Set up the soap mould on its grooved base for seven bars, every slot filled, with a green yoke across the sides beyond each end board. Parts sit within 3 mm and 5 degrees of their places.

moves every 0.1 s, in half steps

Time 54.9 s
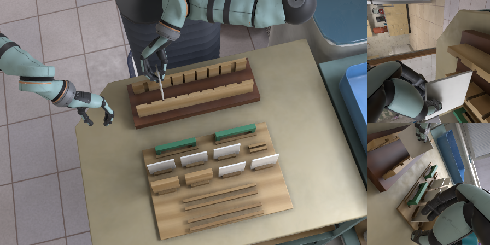C567 R430767370505594466599500513026t513520605i518558606m504559605e352717428 L467773403519568429598494520000t513468604i517456604m504457603e553727425

L499504506
L502504505498500499500
L502504505
L499502506
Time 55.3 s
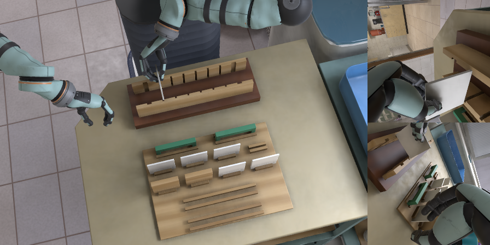C567 R430767370505594466599500513026t513520605i518558606m504559605e352717428 L467775404520566428598492520000t513468604i517456604m504457603e551728425

L499500506
L501500503504500500500
L503500499508500502500
L504502497507500503500
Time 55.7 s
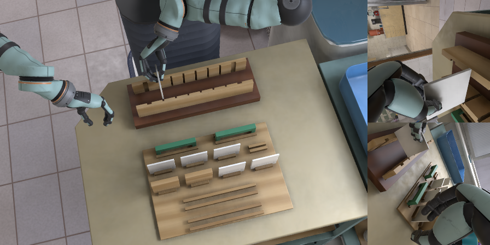C567 R430767370505594466599500513026t513520605i518558606m504559605e352717428 L467775404519569430598492519000t513468604i517456604m504457603e552727425

L504502497507500503500
L504506497508500502500
L503508495506500501500
hold
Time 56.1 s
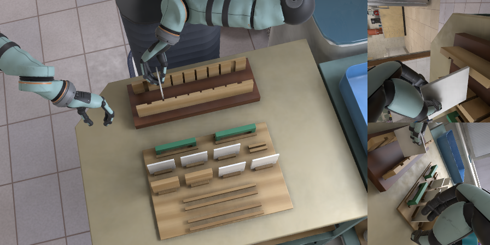C567 R430767370505594466599500513026t513520605i518558606m504559605e352717428 L467777403519573434598493519000t512468604i517456604m504457603e553727425

L501502503t499496500i500500501m499499501
Lt500493500
Lt501490499i501500501m498499501
L501496503t502487497i501502499
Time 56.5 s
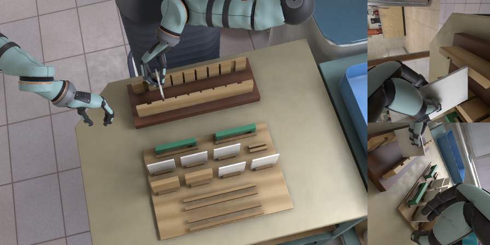C567 R430767370505594466599500513026t513520605i518558606m504559605e352717428 L467778403518573434598493519001t511467605i518454606m503454605e553727425

L501486503t503486496i500505498m500502498
L501476503t503486494m501505496
L501472503500500500500
L501474503
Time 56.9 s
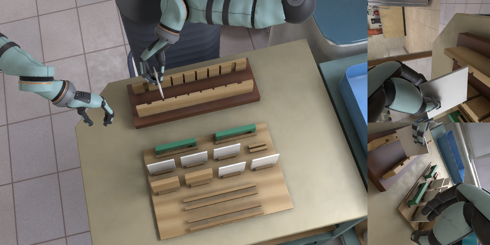C567 R430767370505594466599500513026t513520605i518558606m504559605e352717428 L467774403518573434598493519000t512465605i518453606m502454604e553724424

L501484503
hold
L503496504
hold
hold
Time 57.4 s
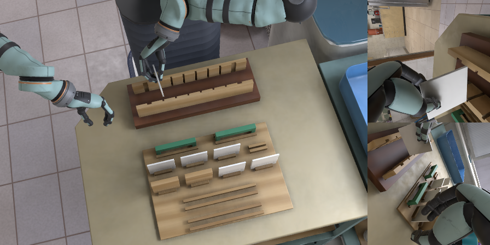C567 R430767370505594466599500513026t513520605i518558606m504559605e352717428 L467772403518573434598493519000t512465604i518453606m502454604e553723424

L503498504489504499500
L502500505478506499500e501510503
L504500506474508499500
L504502506474508499500
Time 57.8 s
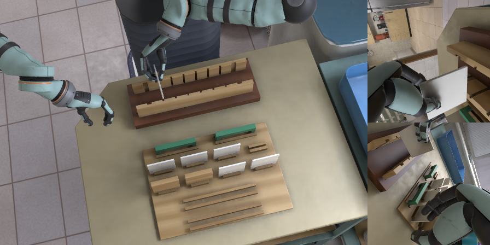C567 R430767370505594466599500513026t513520605i518558606m504559605e352717428 L467772403515562423599494515000t512465604i518453606m502454604e554725425

L504506506478506499500
L502508505483504499500
hold
hold
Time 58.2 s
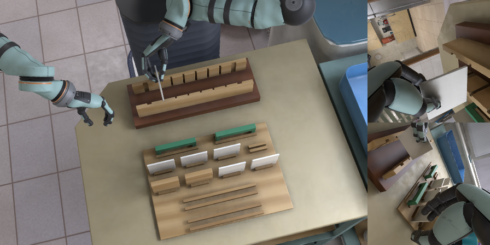C567 R430767370505594466599500513026t513520605i518558606m504559605e352717428 L468774403514554417599495513000t512465604i518453606m502454604e554730426

hold
L503502504497502501500
L502504505496504500500
L502504505496502498500
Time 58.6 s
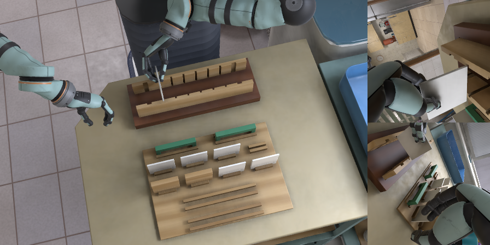C567 R430767370505594466599500513026t513520605i518558606m504559605e352717428 L468775404513552416599495512000t512465604i518453606m502454604e554730426

L500504504496502498500
L499502506
L501502507500500500500
L501500503505498503500
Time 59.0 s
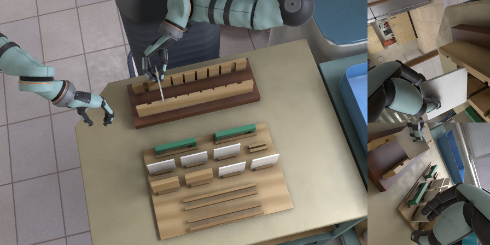C567 R430767370505594466599500513026t513520605i518558606m504559605e352717428 L467776404513552415599495511000t512465604i518453606m502454604e554731427

L503500499507500503500
L504500497508500502500
L502502496508500502500
L503504495508500502500
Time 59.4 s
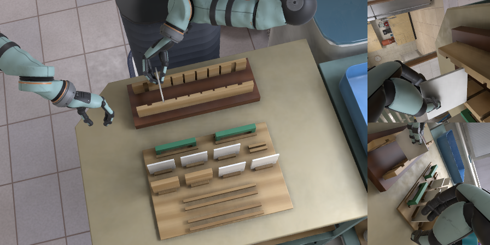C567 R430767370505594466599500513026t513520605i518558606m504559605e352717428 L468777403512557419599496511000t512465604i518453606m502454604e555730426

L504506495506500501500
L503504499504500502500
hold
hold
hold
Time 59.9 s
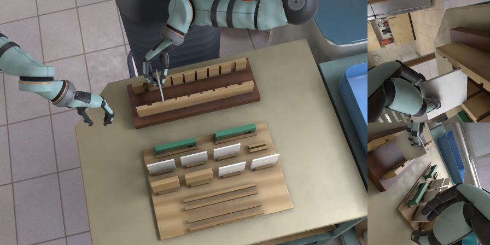C567 R430767370505594466599500513026t513520605i518558606m504559605e352717428 L468778403511559420599496511000t512465604i518453606m502454604e555730427

L501512503
L504526502502500501500e499510502
L504530502e498512504
L501530503e497516505
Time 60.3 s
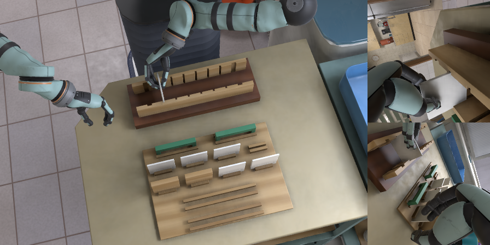C567 R430767370505594466599500513026t513520605i518558606m504559605e352717428 L468783403511560421599496511000t513465604i518453606m502454604e555732427

L501522503
L501512503
L501504503
hold
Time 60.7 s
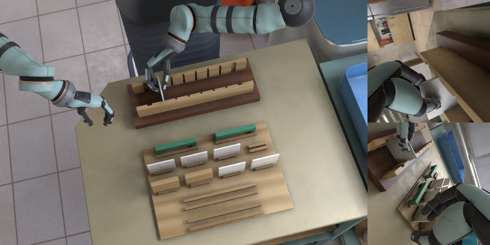C567 R430767370505594466599500513026t513520605i518558606m504559605e352717428 L468787403511560421599496511000t512465604i518453606m502454604e555734428

hold
Lt500500499i499503499m501502500
Lt500500499i500501500m500501500
Lt501500500i500499500m500499500
Lt501500500i500498500
Lt500501500i500498500m500497500
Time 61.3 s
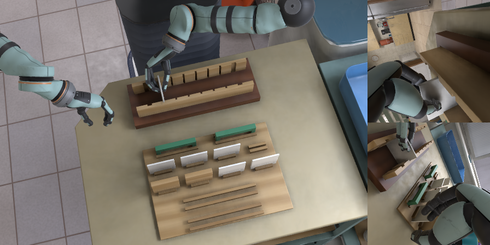C567 R430767370505594466599500513026t513520605i518558606m504559605e352717428 L468787403511560421599496511002t512467604i518451606m503453604e555734428

Lt500502500i500497500m500497500
Lt500505500i500496500m500495500
Lt500505500
Li500499500m501498501
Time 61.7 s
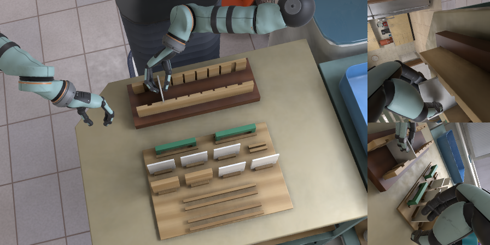C567 R430767370505594466599500513026t513520605i518558606m504559605e352717428 L468787403511560421599496511011t512472604i518448606m503448604e555734428

hold
L501494503
L501478503i500500499
L504458502
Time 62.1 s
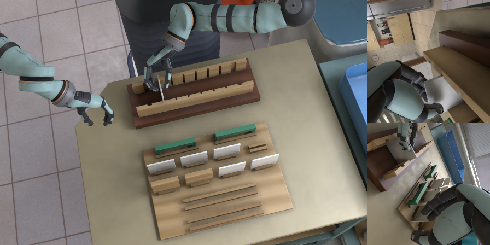C567 R430767370505594466599500513026t513520605i518558606m504559605e352717428 L468784403511560421599496511012t512473604i518448605m504448605e555733428

L511448496501492503500
L517448488501482503500e504480495
L522464482501472503500e499498497
L526484477501466503500e496520505
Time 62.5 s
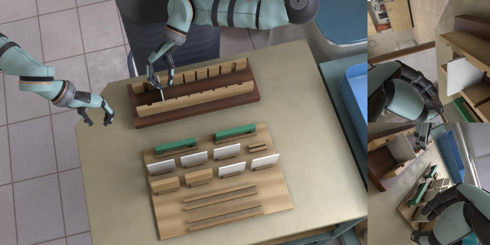C567 R430767370505594466599500513026t513520605i518558606m504559605e352717428 L472776399522562424596498527012t512473604i518448605m504448605e556730427

L530496474501464503500e494530508
L532498475501462503500e493530510
L530498474500462504500e489530508
L530498474498462504500
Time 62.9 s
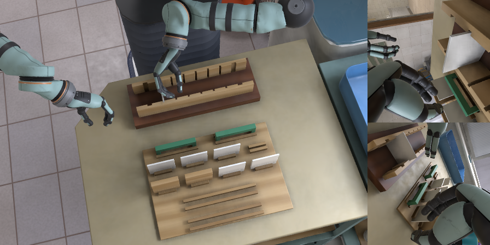C567 R430767370505594466599500513026t513520605i518558606m504559605e352717428 L479776393541563434585500552012t512473604i518448605m504448605e555736429

L530498474499464502500
L530496474501464503500
L530496474500462504500
L531498472500462504500e481524507
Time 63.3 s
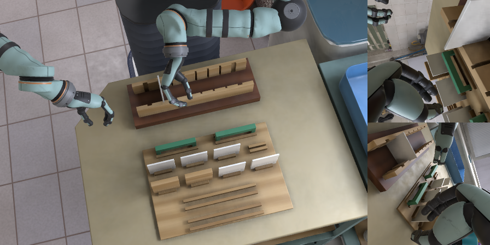C567 R430767370505594466599500513026t513520605i518558606m504559605e352717428 L486776387556565449567502574012t512473604i518448605m504448605e552744431

L531498472501464503500
L531496472501464503500
L530498474501464503500
L531498472501464503500
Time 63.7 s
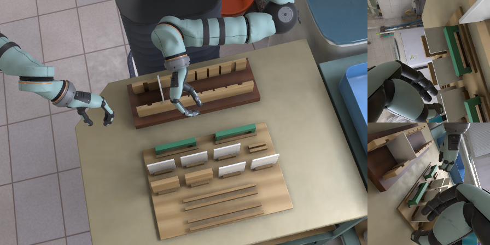C567 R430767370505594466599500513026t513520605i518558606m504559605e352717428 L493776381566567467544501590012t512473604i518448605m504448605e547749433

L532496473500464504500
L532496473498464504500e472510502
L531498472499462502500e470506499
L531498472501464503500
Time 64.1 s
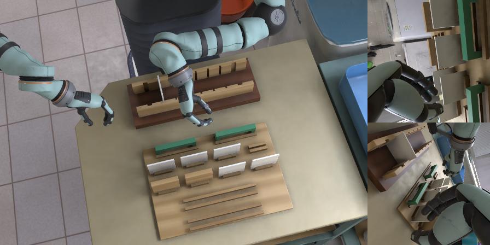C567 R430767370505594466599500513026t513520605i518558606m504559605e352717428 L500776375571569487516501599012t512473604i518448605m504448605e541752434

L532498473500464504500
L533496471500464504500
L533498467501464503500
L533504462499466502500
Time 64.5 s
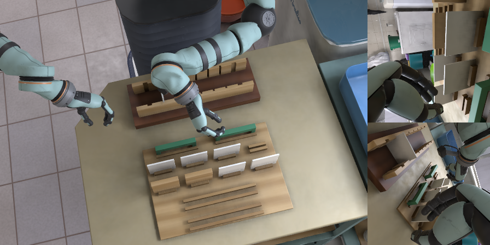C567 R430767370505594466599500513026t513520605i518558606m504559605e352717428 L507777368570571509488499599012t512473604i518448605m504448605e534752433

L528512458499474502500
L523518456499486502500
L516516461497494501500
L511512472
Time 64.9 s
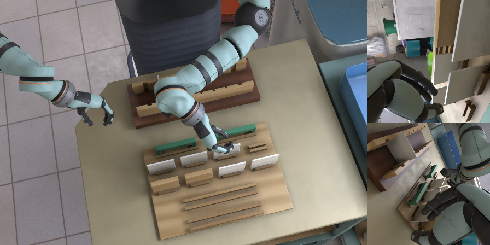C567 R430767370505594466599500513026t513520605i518558606m504559605e352717428 L512781360568571516477499597012t512473604i518448605m504448605e529745429

L504504486
L501498498
hold
hold
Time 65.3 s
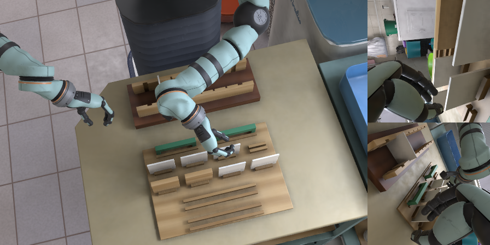C567 R430767370505594466599500513026t513520605i518558606m504559605e352717428 L512782358568572515478500598012t512473604i518448605m504448605e529744428

L502508501t500502500i500498500m500498500e499492497
L502520501500502500500
L499526502
L498528504
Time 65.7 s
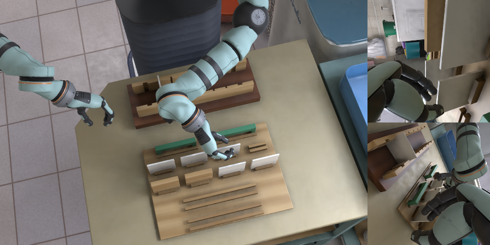C567 R430767370505594466599500513026t513520605i518558606m504559605e352717428 L511787358568572515479500598015t512475604i518446605m503446605e528744428

L501524503
L503516504
L503508504
hold
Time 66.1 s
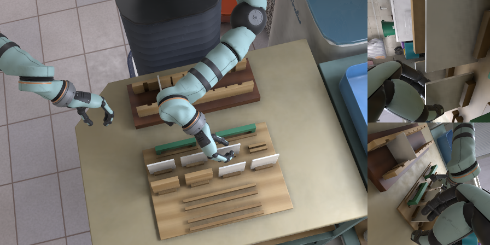C567 R430767370505594466599500513026t513520605i518558606m504559605e352717428 L512791358568572515479500598016t512475604i518446605m503446605e527745429

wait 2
Lt502491500i500508500m500510499
hold
Li500508500
Li499506499
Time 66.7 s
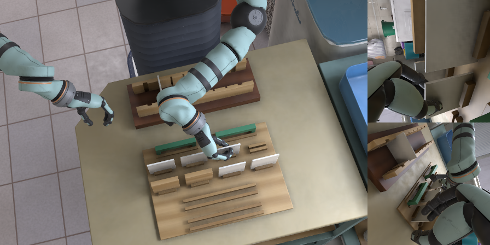C567 R430767370505594466599500513026t513520605i518558606m504559605e352717428 L512791358568572515479500598002t513468605i518453605m503454605e527745429

Lt500495499m500504498
Lt500492497i499504498m500505497
Lt500490496i499505497m501506496
Lt500488495i500507497m501507496
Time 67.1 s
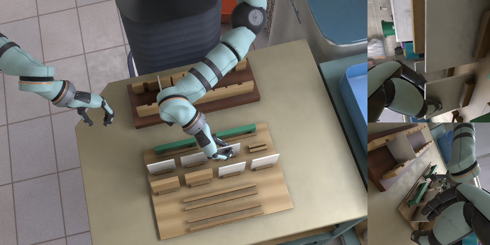C567 R430767370505594466599500513026t513520605i518558606m504559605e352717428 L512791358568572515479500598000t513468605i517455604m503455604e527745429

Lt501486494i500508497m501507496
Lt501484494i500509497m500507497
hold
hold
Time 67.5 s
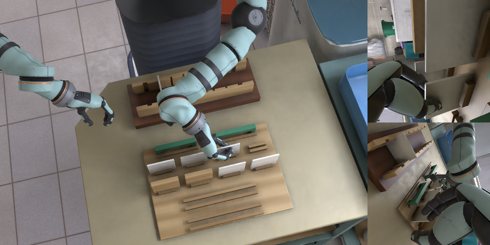C567 R430767370505594466599500513026t513520605i518558606m504559605e352717428 L512791358568572515479500598000t513468604i518456605m504456604e527745429

L500476504t499496499i499501499m499500500
L500454504500502500500t499494499
L500438509500512500500t499492498i498502498m499501499
L498430514500524500500t499489497i499504498e549494499
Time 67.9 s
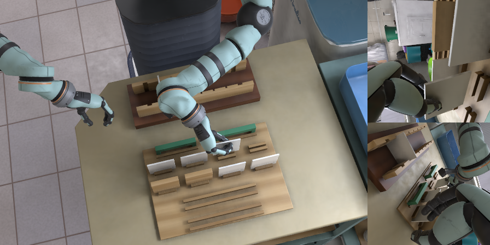C567 R430767370505594466599500513026t513520605i518558606m504559605e352717428 L511781359569572510485500599000t513467605i517454604m503455604e531744428

L488440521500532500500t500488496i499507498m501504498e549494499
L478456527500536500500t500487495i500509498m502505498e541498502
L470472530500536500500e533500505
L463482531501536498500e527498504
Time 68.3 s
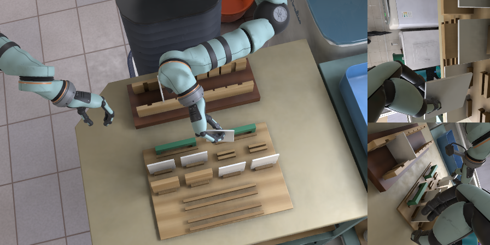C567 R430767370505594466599500513026t513520605i518558606m504559605e352717428 L506773364569572491513501599000t512466605i517455605m504455605e541744429

L460488534501536498500t499498499i501503498m499502499e523496502
L460490534500536500500t499497498i502502498m499503498
L460490534500538500500t499495497i503501499m499505498
L462490535500538500500t500492496i502503498m499506497
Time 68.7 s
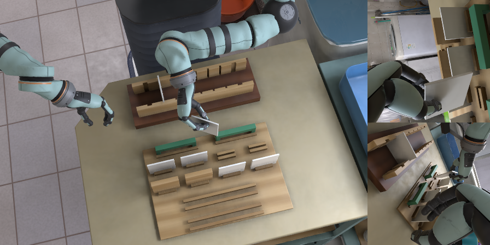C567 R430767370505594466599500513026t513520605i518558606m504559605e352717428 L496771370564572471540501592000t512468604i519455605m503456604e547743430

L462492535502538501500t500489496i500505498m500506497
L462492535502536501500t500487496i498506498m501506497
L462492535500536500500
L465492537500538500500
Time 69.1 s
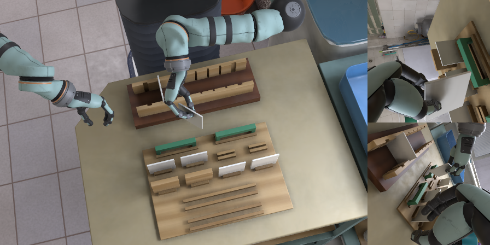C567 R430767370505594466599500513026t513520605i518558606m504559605e352717428 L487770377553571455564501577000t512467604i519455605m503456604e551742430

L470494541502538501500e523480498
L474496545502538501500e525480498
L477498549500538500500e527486504
L482498553500538500500e530488507
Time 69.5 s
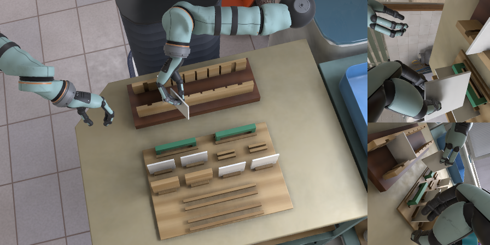C567 R430767370505594466599500513026t513520605i518558606m504559605e352717428 L481769386539571442583500555000t512467604i518455605m503456604e556738430

L486500558502536501500e533488509
L490502559502536501500e532488511
L492504560500536500500e532490511
L492506556500532500500
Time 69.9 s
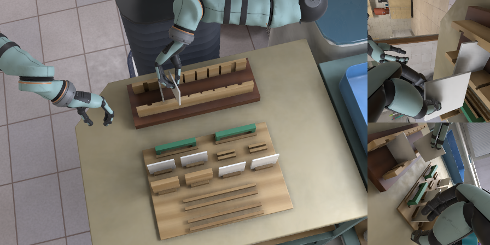C567 R430767370505594466599500513026t513520605i518558606m504559605e352717428 L478770399521571433595500531000t512467604i518455605m503456604e563736433

L494508546502524501500
L495510533502514501500
L498506519500506500500
hold
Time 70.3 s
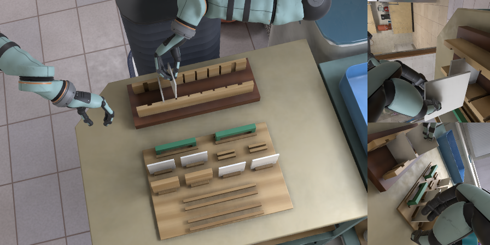C567 R430767370505594466599500513026t513520605i518558606m504559605e352717428 L476772404515572432598500522000t512467604i519455605m503456604e566737434

L501498503
hold
hold
L501498507498506495500
L500500509493510490500
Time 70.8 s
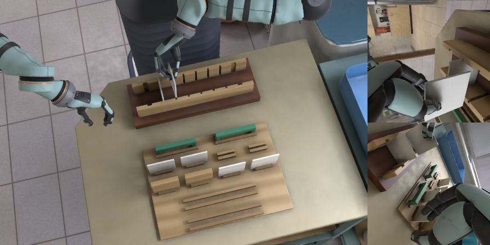C567 R430767370505594466599500513026t513520605i518558606m504559605e352717428 L476772405515570431598498519000t512467604i518455605m503456604e566737434

L500504509493508490500
L499506506496506494500
L499506506497504496500
L500504504
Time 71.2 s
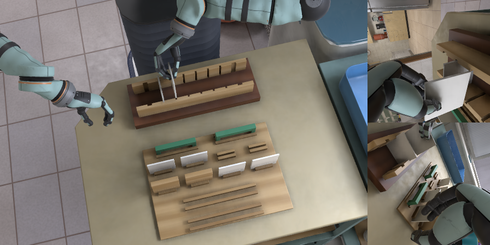C567 R430767370505594466599500513026t513520605i518558606m504559605e352717428 L476774406515567428599494515000t512467604i519455605m503456604e565737434

L500504504498500499500
L502504505
L502502505
L501500507
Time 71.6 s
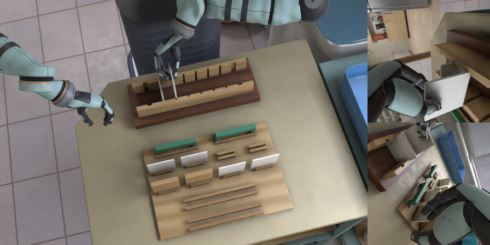C567 R430767370505594466599500513026t513520605i518558606m504559605e352717428 L476775406516567427599494515000t512467604i519455605m503456604e565738434

L501500503504500502500
L501500498507500503500
L502500496508500502500
L504502497508500502500
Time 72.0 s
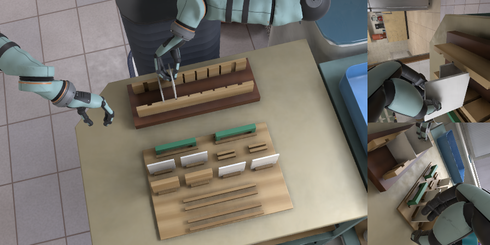C567 R430767370505594466599500513026t513520605i518558606m504559605e352717428 L476776405515571431599494515000t512467604i519455605m503456604e565737434

L504506497508500502500
L502508496505500503500
L503504499504500502500
hold
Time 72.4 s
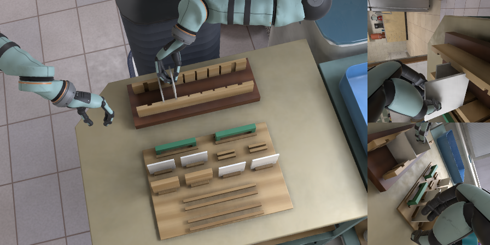C567 R430767370505594466599500513026t513520605i518558606m504559605e352717428 L476778405514574434599495515000t512467604i518455605m503456604e566736434

hold
hold
L502512501
L502526501
L502530501
